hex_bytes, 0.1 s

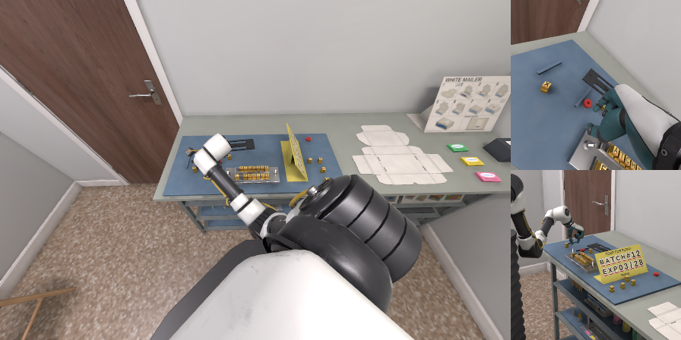R -168 605 506, -4 100 -1, -21 0 98, 14, tips 15 26 124, 15 68 125, 7 43 74, -10 40 66, -22 39 60. Base. Head -46 53. Camera 1548, 0 80 60, 100 0 0

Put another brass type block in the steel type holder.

9308598358108547ACD9E800800800800800800800800800800800800800800800800800800800800
